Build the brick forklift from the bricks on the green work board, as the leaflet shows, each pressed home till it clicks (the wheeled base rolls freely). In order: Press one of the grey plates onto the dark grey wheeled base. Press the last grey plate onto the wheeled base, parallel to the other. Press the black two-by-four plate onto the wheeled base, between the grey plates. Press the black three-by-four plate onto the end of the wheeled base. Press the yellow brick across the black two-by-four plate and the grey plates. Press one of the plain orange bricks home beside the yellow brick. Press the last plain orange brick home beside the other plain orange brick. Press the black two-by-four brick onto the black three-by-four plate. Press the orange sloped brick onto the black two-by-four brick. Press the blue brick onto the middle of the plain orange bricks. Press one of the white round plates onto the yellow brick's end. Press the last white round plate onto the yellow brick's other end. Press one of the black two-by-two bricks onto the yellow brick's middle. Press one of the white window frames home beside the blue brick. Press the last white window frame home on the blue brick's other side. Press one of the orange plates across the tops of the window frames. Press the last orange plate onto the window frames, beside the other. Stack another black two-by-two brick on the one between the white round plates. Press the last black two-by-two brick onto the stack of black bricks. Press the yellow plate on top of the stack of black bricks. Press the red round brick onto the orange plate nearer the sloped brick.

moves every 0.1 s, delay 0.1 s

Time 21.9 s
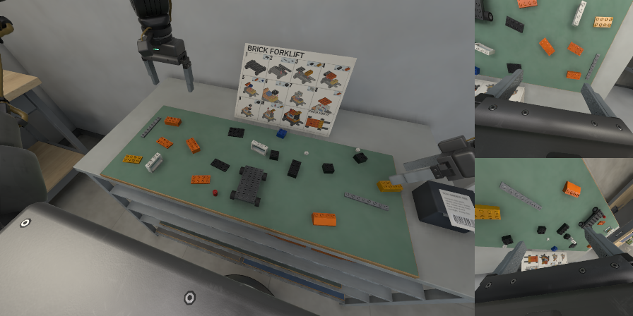C551 R597599320452585520425472440110e655546249 L452580387500600500405500533110e416501337 E519552

R485522506498480483500e482476541
R491519503498481483500e481474536
R497517502498483484500e480475532
R502514502499485484500e480474527
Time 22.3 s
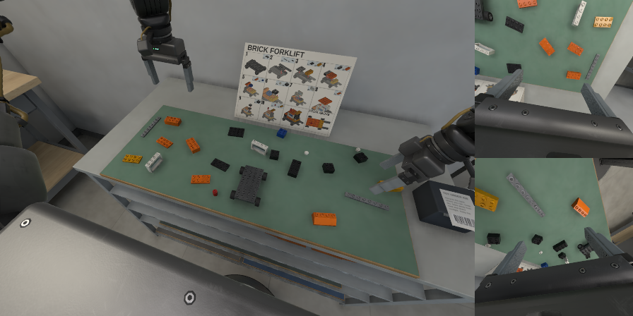C551 R593607321468594508438486423110e647536264 L452580387500600500405500533110e416501337 E519552

R506512501499486485500e480476524
R508509501499487486500e481477520
R510506501498489487500e482479518
R510504501498491488500e483480515
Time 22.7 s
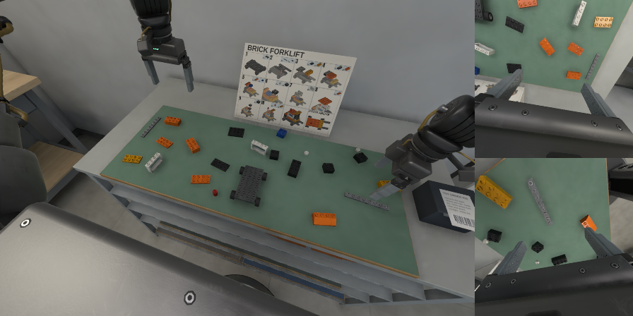C551 R596610322486599502451495413110e640527272 L452580387500600500405500533110e416501337 E519552

R510502501499492490500e485484512
R509501501499494491500e488486509
R508500500499495493500e491490507
R506500500500497495500e493492505
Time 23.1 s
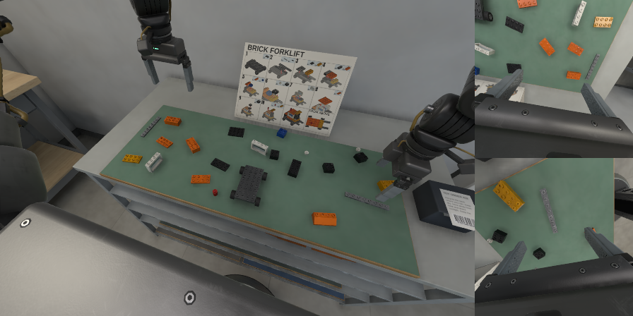C551 R599611322498600500459499409110e635521276 L452580387500600500405500533110e416501337 E519552

R504500500500498497500
hold
hold
hold
R500509500500500500460 L495505502500500500460
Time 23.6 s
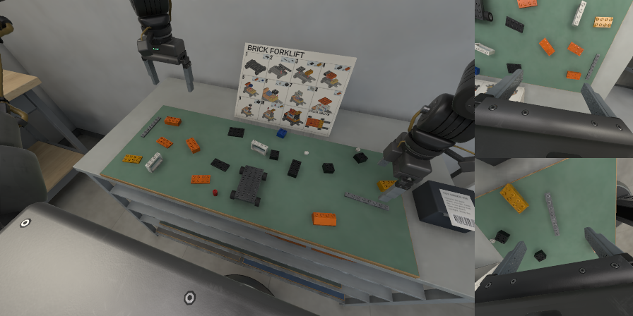C551 R600611322500600500460500408110e634520276 L452580387500600500405500533110e416501337 E519552

R500519500500500500460 L489511506500500500460
R499533499500500500460 L481520511500500500460
R499540500 L475527515500500500460
R499539500500500500460 L468534518500500500460
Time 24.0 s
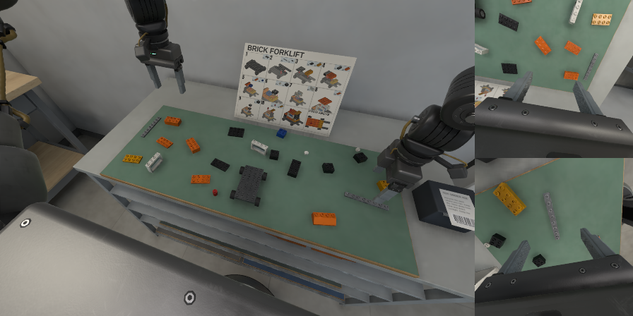C551 R600622322500600500460500408081e634527279 L446586390500600500405500533063e413505339 E519552

R500529500500500501460 L464537519500500500461
R500515499500500500460 L463538520
R500506499500500500471 L463538519
L463539520e491535510
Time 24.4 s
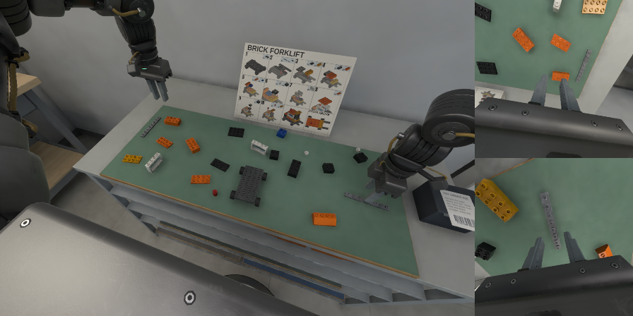C551 R600630322500600500460500408023e635533280 L431603399500600499406500533024e409516342 E519552

L463539520e493537510
L463540521e497539510
L465540520e502538510
L469539517e506537510
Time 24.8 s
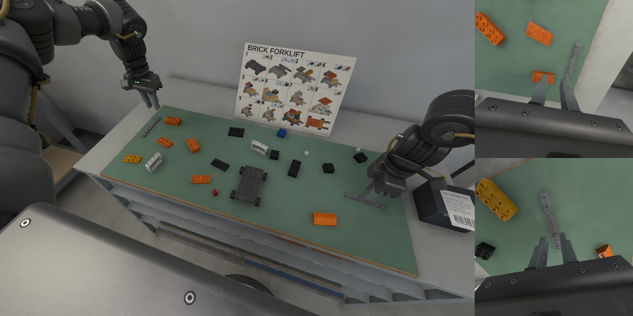C551 R600629322500600500460500408023e635533280 L419616405500600499405501533024e409530346 E519552

L474536514e508535509
L482529510e508530507
L490522506e506524505
L496512503
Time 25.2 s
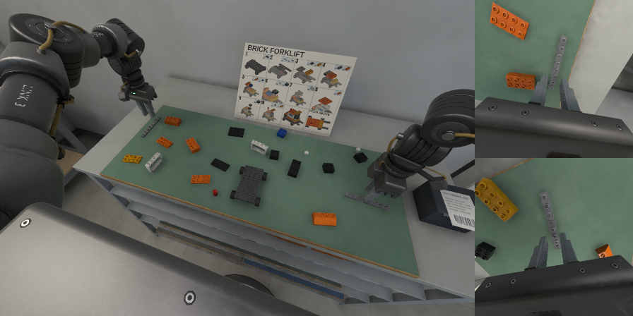C551 R600629322500600500460500408023e635533280 L411629410500600500405500533024e412542349 E519552

hold
hold
hold
hold
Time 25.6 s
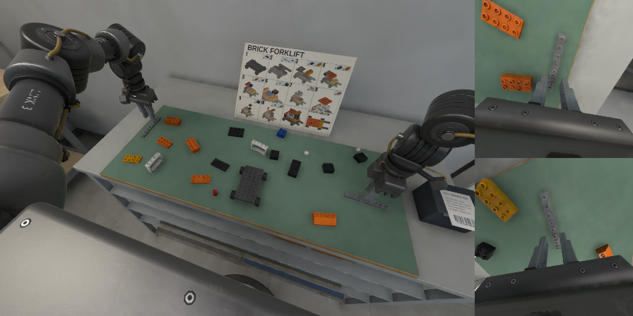C551 R600630322500600500460500408023e634533280 L410629410500600500406500533024e412543350 E519552

R500508500
R499516501
R499521501500499500500e498511505 L500500500500501500500
R499520500e497510505
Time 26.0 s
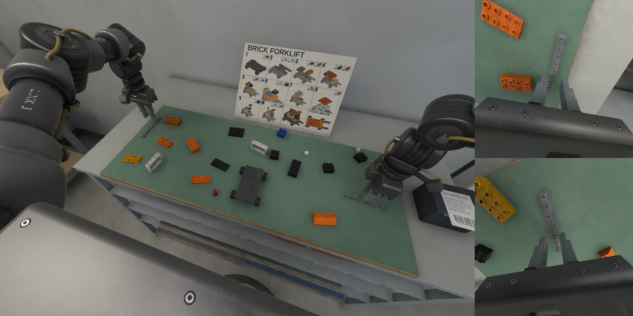C551 R600635323500600499461499408023e634536281 L410629410500600500406500533024e412543350 E519552

R500512500
hold
R500500500
hold
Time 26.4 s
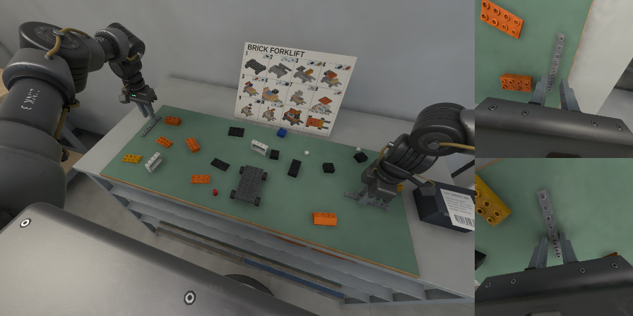C551 R600637323500600500461500408023e634537282 L410629410500600500406500534024e412543350 E519552

hold
R500500500500500500476
hold
hold
hold
